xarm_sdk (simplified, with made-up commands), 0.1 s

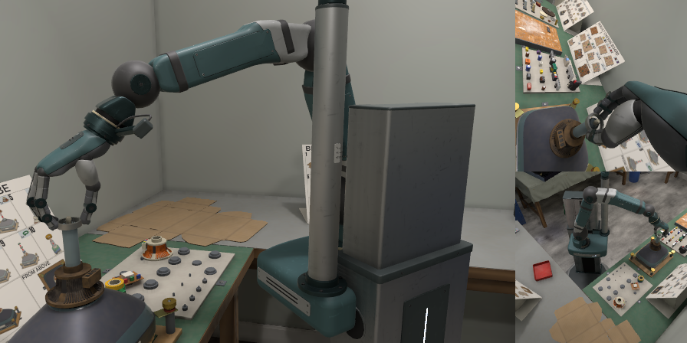R 91 565 271, 0 2 -100, 8 100 2, 29, tips 15 24 124, 24 68 125, 7 67 125. Base. Camera -579 631 473, 83 -51 -21, -52 -85 0
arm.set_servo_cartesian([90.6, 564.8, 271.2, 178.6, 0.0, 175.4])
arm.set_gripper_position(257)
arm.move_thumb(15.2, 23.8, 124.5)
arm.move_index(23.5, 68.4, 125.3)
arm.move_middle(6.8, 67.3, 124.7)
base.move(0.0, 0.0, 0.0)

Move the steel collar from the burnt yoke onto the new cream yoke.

arm.set_servo_cartesian([99.5, 559.8, 303.0, 178.6, 0.0, 174.4])
arm.set_gripper_position(126)
arm.move_thumb(16.2, 34.1, 122.5)
arm.move_index(23.0, 63.5, 123.9)
arm.move_middle(6.6, 62.7, 123.1)
base.move(-0.2, 0.0, 0.0)
